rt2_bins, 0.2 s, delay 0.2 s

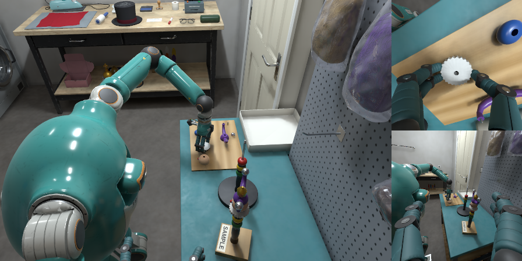R 266 -306 410, 32 95 -7, 94 -31 13, 126, tips 0 -75 146, 12 74 147, -12 74 147. L 408 375 30, 1 -1 -100, 49 87 0, 51, tips 0 34 145, 12 -34 146, -12 -33 146. Base. Camera 323 -564 934, 4 76 -65, 100 -6 -1

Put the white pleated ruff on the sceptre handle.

0 128 128 128 128 128 128 0 128 128 128 128 128 128 128 128 128 134 116 163 128 129 127 182 128 128 128 128 128 128 128 128 128 128 128 128
